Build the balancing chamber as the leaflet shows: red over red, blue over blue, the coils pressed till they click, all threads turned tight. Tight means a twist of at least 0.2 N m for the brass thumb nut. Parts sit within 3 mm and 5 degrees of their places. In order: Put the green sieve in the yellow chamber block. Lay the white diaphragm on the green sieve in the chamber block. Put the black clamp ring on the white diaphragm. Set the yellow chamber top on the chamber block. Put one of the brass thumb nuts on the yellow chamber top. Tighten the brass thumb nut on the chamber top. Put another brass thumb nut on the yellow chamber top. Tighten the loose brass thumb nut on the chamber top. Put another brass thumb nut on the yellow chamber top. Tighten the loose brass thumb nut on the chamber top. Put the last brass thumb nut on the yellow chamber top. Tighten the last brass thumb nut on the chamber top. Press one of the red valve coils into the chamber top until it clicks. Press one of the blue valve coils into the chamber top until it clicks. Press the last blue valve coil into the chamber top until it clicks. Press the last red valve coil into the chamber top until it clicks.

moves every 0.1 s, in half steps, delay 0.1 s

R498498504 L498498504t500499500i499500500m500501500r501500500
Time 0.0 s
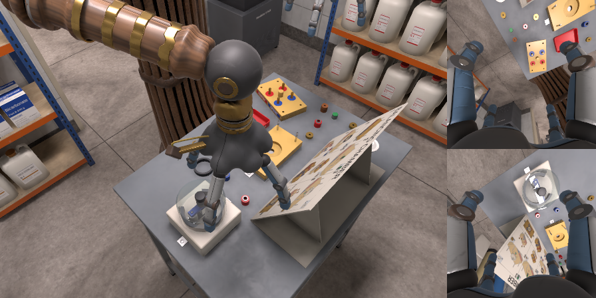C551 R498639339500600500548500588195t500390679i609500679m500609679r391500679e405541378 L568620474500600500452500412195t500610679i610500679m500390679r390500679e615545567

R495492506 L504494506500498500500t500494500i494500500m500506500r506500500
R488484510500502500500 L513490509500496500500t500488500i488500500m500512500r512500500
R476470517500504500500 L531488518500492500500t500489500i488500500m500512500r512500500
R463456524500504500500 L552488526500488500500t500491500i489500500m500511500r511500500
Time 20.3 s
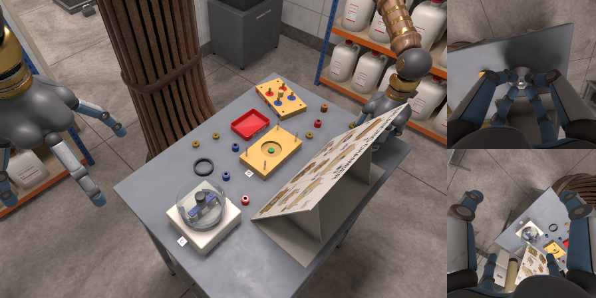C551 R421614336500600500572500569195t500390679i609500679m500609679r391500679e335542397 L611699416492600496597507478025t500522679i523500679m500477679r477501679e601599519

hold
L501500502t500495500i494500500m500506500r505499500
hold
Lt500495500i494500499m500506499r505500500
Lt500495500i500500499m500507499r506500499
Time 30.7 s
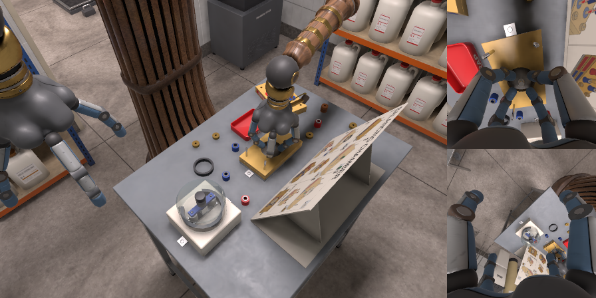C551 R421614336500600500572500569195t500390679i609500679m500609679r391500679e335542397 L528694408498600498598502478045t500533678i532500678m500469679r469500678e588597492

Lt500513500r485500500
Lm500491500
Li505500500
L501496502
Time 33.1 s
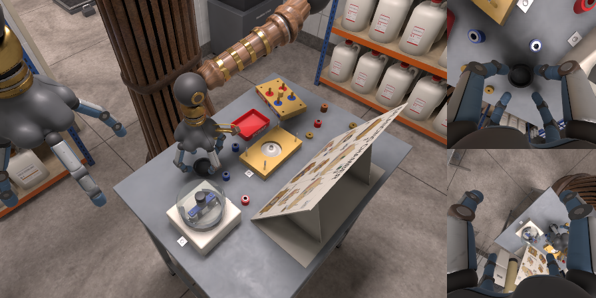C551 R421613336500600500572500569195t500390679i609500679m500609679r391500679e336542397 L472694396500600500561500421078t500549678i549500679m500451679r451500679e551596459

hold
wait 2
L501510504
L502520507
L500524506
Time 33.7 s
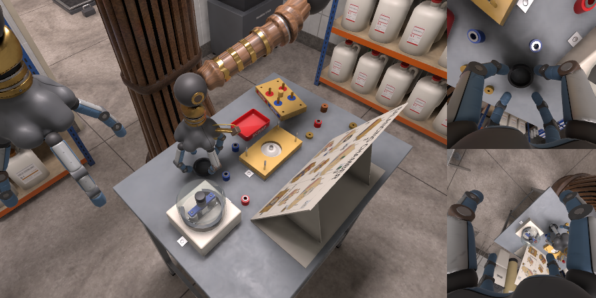C551 R421614336500600500572500569195t500390679i609500679m500609679r391500679e336542397 L472695396500600500561500421078t500549678i549500679m500451679r451500679e552597459

L501524504
L501518502
L499510502
hold
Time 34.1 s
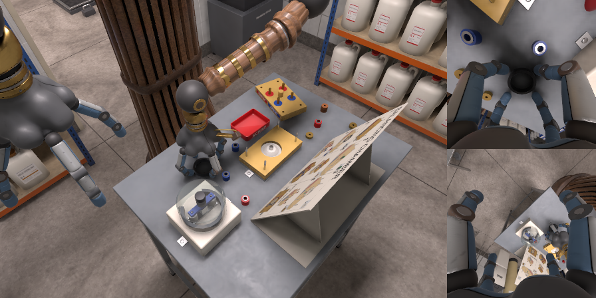C551 R421614336500600500572500569195t500390679i609500679m500609679r391500679e336542397 L473701397500600500561500421078t500549678i549500679m500451679r451500679e551600459

hold
hold
Lt500496500i495500500m500505500r504500500
hold
Lt500496500i495500500m500505500r504500500
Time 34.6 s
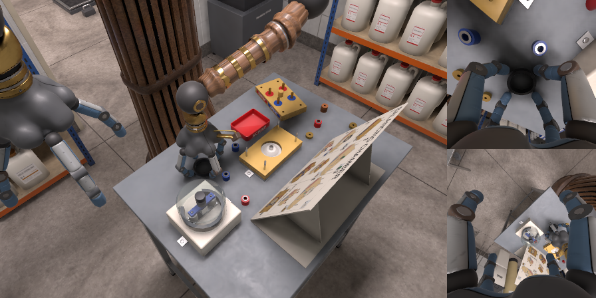C551 R421614336500600500572500569195t500390679i609500679m500609679r391500679e336542397 L473701397500600500561500421074t500547678i547500679m500453679r453500679e551600459

Lt500496500i495500500m500505500r504500500
Lt500496500i495500500m500505500r504500500
Lt500496500i495500500m500505500r504500500
Lt500501500i495500500m500501500r504500500
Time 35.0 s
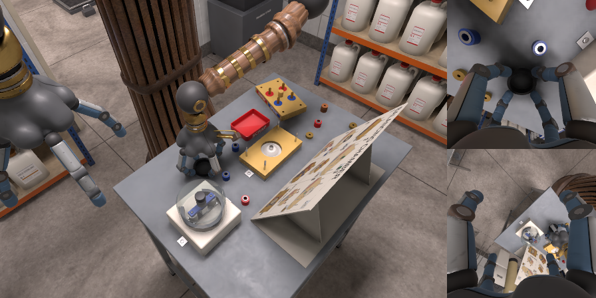C551 R421614336500600500572500569195t500390679i609500679m500609679r391500679e336542397 L473701397500600500561500421065t500543678i542500679m500458679r457500679e551600459

Lt500498499i495500498m500505498r504500499
Lt500492497i488500495m500512495r511500496
Lt500487495i482500492m500518492r518500493
Lt500487495i481500492m500519492r519499492
hold
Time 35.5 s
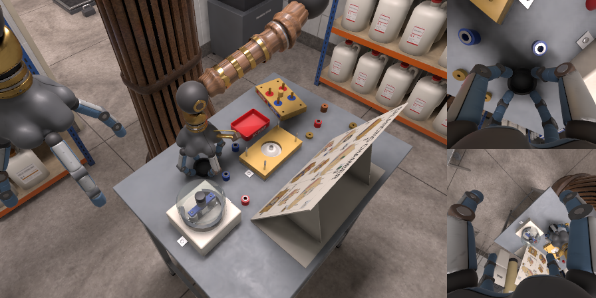C551 R421614336500600500572500569195t500390679i609500679m500609679r391500679e336542397 L473701396500600500561500421061t500541678i539500678m500461678r459500678e551600459

Lm500518494
hold
hold
hold
L501494502
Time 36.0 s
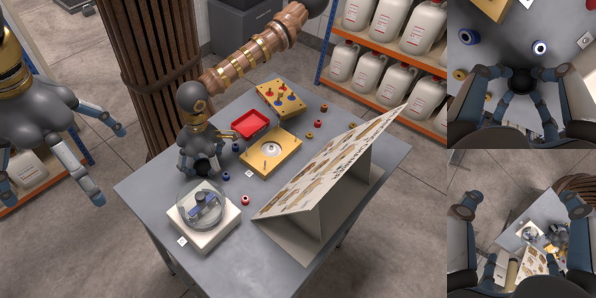C551 R421614336500600500572500569195t500390679i609500679m500609679r391500679e336542397 L473701397500600500561500421060t500541678i539500678m500461678r459500678e551600459

L501488502
L501472502t500489496i483500493m501517493r515500495
L501450502
L511424505t500493498i485499495m501513495r514500495
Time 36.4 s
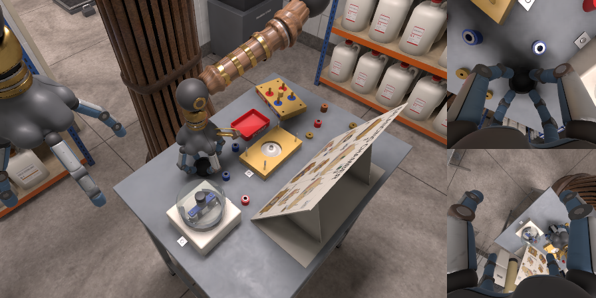C551 R421614336500600500572500569195t500390679i609500679m500609679r391500679e336542397 L473699397500600500561500421052t500536676i537502678m498465678r462500677e552598459

L528406510t500495499m500506498r507500498
L548406513t500508505i512500507m500489507r490500506e546454521
L540444511t500505505i508500507m500491507r492500507e531480517
Lt500503504m500493506r494500506e505500504
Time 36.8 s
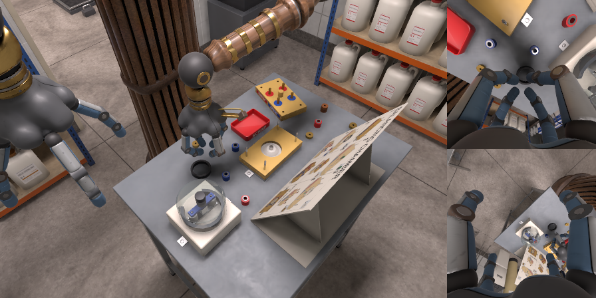C551 R420614336500600500572500569195t500390679i609500679m500609679r391500679e336542397 L479680398500600499561499421031t500529675i522500673m500478673r476500673e560588462

L501500502t500497501i499500502m500501502r501500502
Lt500495500i496500500m500504500r504500500
Lt500495500i495500500m500505500r505500500
Lt500495500i495500500m500505500r505500500
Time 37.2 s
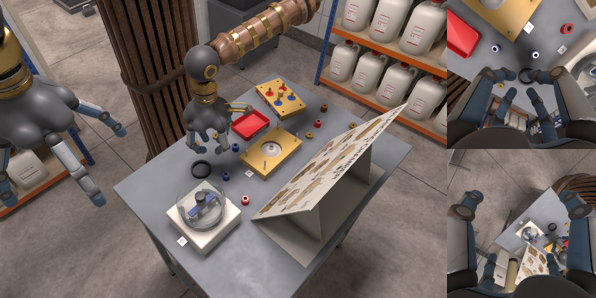C551 R421614336500600500572500569195t500390679i609500679m500609679r391500679e336542397 L481678398500600500561500421039t500531679i528500679m500472679r471500679e561588463

Lt500495500i495500500m500505500r505500500
Lt500495500i495500500m500505500r505500500
Lt500495500i495500500m500505500r505500500
Lt500495500i495500500m500505500r505500500
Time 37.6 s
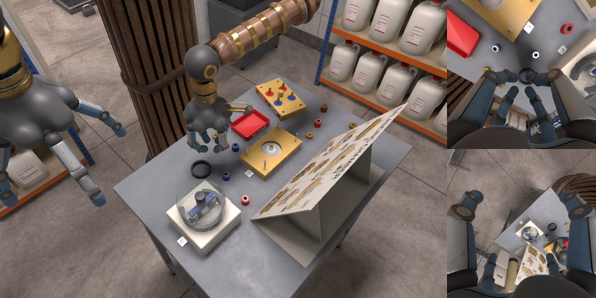C551 R421613336500600500572500569195t500390679i609500679m500609679r391500679e336542397 L481678398500600500561500421027t500524679i522500679m500478679r476500679e561588463

Lt500495500i495500500m500505500r506500500
Lt500495500i494500500m500506500r506500500
Lt500495500i494500500m500506500r506500500
Lt500495500i494500499m500506499r506500499
